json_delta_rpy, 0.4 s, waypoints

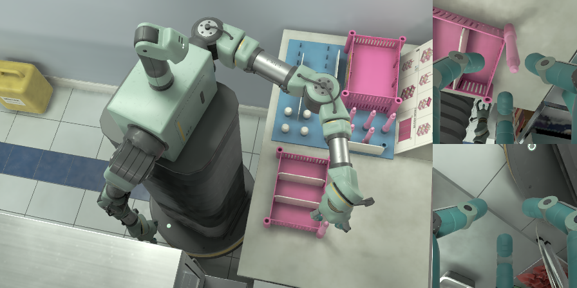R -72 -291 478, -3 7 -100, 89 46 1, 40, tips 0 -28 147, 24 14 147, -24 14 147. L 569 -45 1072, 0 0 -100, 90 -44 1, 46, tips 0 31 146, 27 -16 147, -27 -15 147. Base. Camera 525 -447 2428, -25 31 -92, 88 47 -8

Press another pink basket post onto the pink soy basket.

{"right": {"position": {"x": 0.2, "y": 0.6, "z": 0.3}, "rotation": {"roll": -0.1, "pitch": 0.1, "yaw": 0.0}, "thumb": {"thumb_x": 0.0, "thumb_y": -0.2, "thumb_z": 0.2}, "middle": {"middle_x": -0.1, "middle_y": -0.1, "middle_z": 0.0}}, "left": {"position": {"x": 5.5, "y": 169.7, "z": -5.4}, "rotation": {"roll": 0.1, "pitch": -0.1, "yaw": 20.6}, "grip": 0.34, "thumb": {"thumb_x": 0.0, "thumb_y": 0.6, "thumb_z": 0.0}, "index": {"index_x": 1.2, "index_y": -0.8, "index_z": 0.1}, "middle": {"middle_x": -0.3, "middle_y": -0.3, "middle_z": -0.1}}, "base": {"forward": 0.2, "left": -0.1, "turn_left": 0.0}}
